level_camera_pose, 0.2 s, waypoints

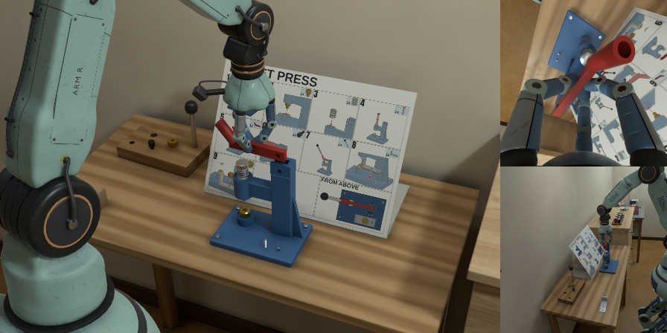R -26 746 1111, 0 100 0, 42 0 91, 5, tips 0 -17 146, 5 5 143, -6 4 145. Base. Camera 1748, -2 59 81, 100 4 0
R494687528500600500542500591005t500500500i500500500m500500500 B500500500

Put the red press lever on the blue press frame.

R494687528499600499541501591008t501522487i483488485m515481485
